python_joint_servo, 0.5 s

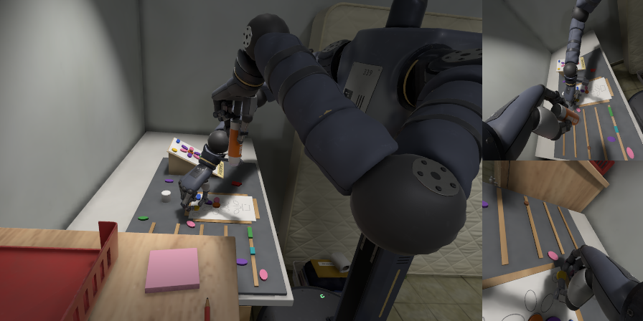R joints 52 42 -88 99 37 -40 34, 496 -108 32, -1 0 -100, 77 63 -1, 7, tips 17 30 107, 18 61 108, 7 43 69, -10 41 61, -22 40 56. L joints 67 42 -54 124 85 -78 2, 415 63 338, 0 0 -100, -29 96 0, 22, tips 16 -30 124, 24 -67 126, 7 -67 125, -10 -43 56, -22 -42 51. Torso joints 750. Base. Camera 509 637 531, -17 -90 -40, -98 15 9
right.servo_j([0.906, 0.741, -1.531, 1.735, 0.647, -0.694, 0.600])
right.gripper.move(0.007)
right.move_thumb(0.017, 0.030, 0.107)
right.move_index(0.018, 0.061, 0.108)
right.move_middle(0.007, 0.043, 0.069)
right.move_ring(-0.010, 0.041, 0.061)
right.move_little(-0.022, 0.040, 0.056)
left.servo_j([1.163, 0.738, -0.946, 2.166, 1.476, -1.367, 0.037])
left.gripper.move(0.022)
left.move_thumb(0.016, -0.030, 0.124)
left.move_index(0.024, -0.067, 0.126)
left.move_middle(0.007, -0.067, 0.125)
left.move_ring(-0.010, -0.043, 0.056)
left.move_little(-0.022, -0.042, 0.051)
torso.move(0.750)
base.move(0.000, 0.000, 0.000)

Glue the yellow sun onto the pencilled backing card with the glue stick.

right.servo_j([0.897, 0.702, -1.548, 1.670, 0.670, -0.693, 0.575])
right.gripper.move(0.005)
right.move_thumb(0.017, 0.032, 0.106)
right.move_index(0.018, 0.060, 0.107)
right.move_middle(0.007, 0.043, 0.070)
right.move_ring(-0.010, 0.041, 0.062)
right.move_little(-0.021, 0.040, 0.056)
left.gripper.move(0.007)
left.move_thumb(0.018, -0.056, 0.114)
left.move_index(0.021, -0.053, 0.122)
left.move_middle(0.007, -0.055, 0.120)
left.move_ring(-0.010, -0.043, 0.055)
left.move_little(-0.021, -0.042, 0.051)
